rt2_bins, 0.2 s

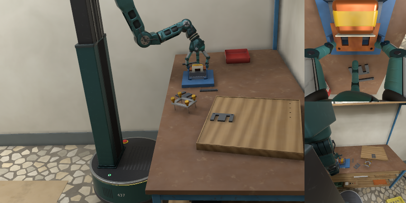R 467 138 67, 0 0 -100, -89 46 0, 84, tips 0 -61 152, 53 31 152, -24 14 150. Base. Camera 622 -1857 774, -20 88 -42, 98 18 -10

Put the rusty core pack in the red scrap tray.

0 128 128 128 128 128 128 193 128 135 126 120 123 124 136 123 124 128 128 128
